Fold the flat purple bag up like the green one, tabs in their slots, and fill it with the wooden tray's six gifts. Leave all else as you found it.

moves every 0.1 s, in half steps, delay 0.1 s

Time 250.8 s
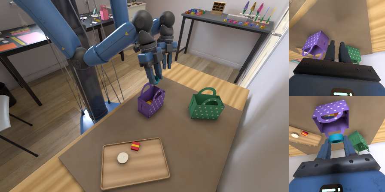C544 R515590370526594477566500575039e431576390 L533599408506591460599500516016e471583472

hold
hold
R500530500509498511500
R498560501518498520500
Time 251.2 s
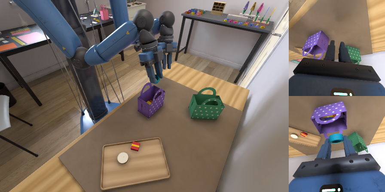C544 R516591370525594478566500575039e432575390 L532599408506591460599500515016e471583472

R500572500523500524500
R500574500524500526500
R497574502520500523500
R495568503515500519500
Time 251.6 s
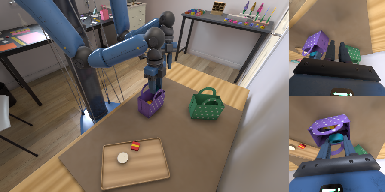C544 R515607370507600494566500575039e436573387 L533599408506591460599500516016e471583472

R494556506510500510500
R494540506
R495524503
R498512501500500500509
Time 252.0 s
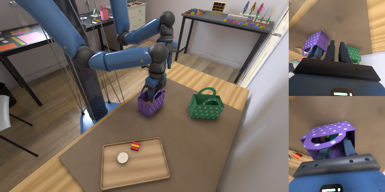C544 R514618371500600500566500575039e437572386 L532599408506591460599500516016e471583472

hold
hold
hold
hold
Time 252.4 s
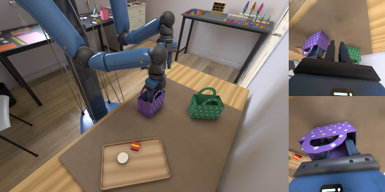C544 R514619371500600500566500575048e437573386 L532599408506591460599500515016e471583472

hold
hold
R500466500495500496500
R500430500489500488500
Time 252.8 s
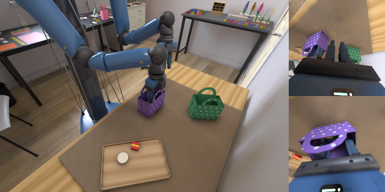C544 R514618371500600500566500575048e437573386 L532599408506591460599500516016e471583472

R502412499481500478500
R502408495475496471500
R500416479477484467500
R494436460483466470500
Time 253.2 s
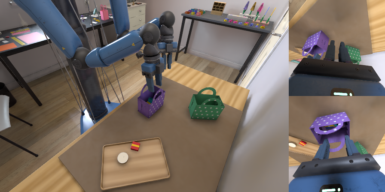C544 R515599370518597485564499577048e433575388 L532599408506591460599500515016e471583472

R483476432494440476500
R473512410502418483497
R468528401504410486500
R466530402503408485500
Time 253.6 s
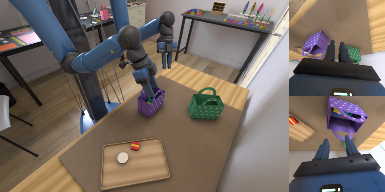C544 R510596354539592498519494598048e422578384 L532599408506591460599500515016e471583472

R464536406503410485500
R465542408504410486500
R463548409502410487500
R462552411501414486500
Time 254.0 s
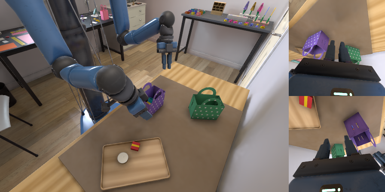C544 R502605333539587530451492587045e422576370 L532599408506591460599500516016e471583472

R465550421502426487500
R469544432501438490500
R471540440501444493500
R475534450499452494500
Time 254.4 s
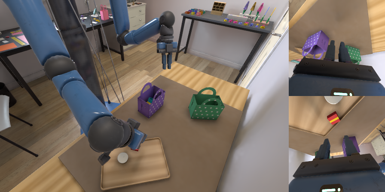C544 R495615316526583550413497550045e429565352 L532599408506591460599500516016e471583472

R479528459500460496500
R486518476501476497500
hold
R498502501498498501500
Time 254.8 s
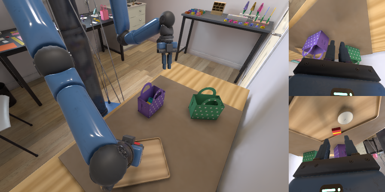C544 R492620309515581556404500527045e436551338 L533599408506591460599500516016e471583472

hold
hold
R504526516500498500500
R508550530499496498500
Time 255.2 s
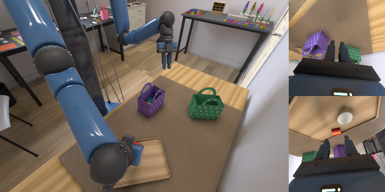C544 R492621309515582555404500526045e437551338 L532599408506591460599500515016e471583472

R507548528500496500500
R504536520500498500497
R502522512500500500496
R502512508
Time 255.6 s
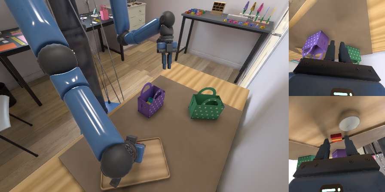C544 R493630315514582556403500524044e439550339 L533599408506591460599500516016e471583472

R501504502500500500497
hold
R500500500499500498497
R500498500
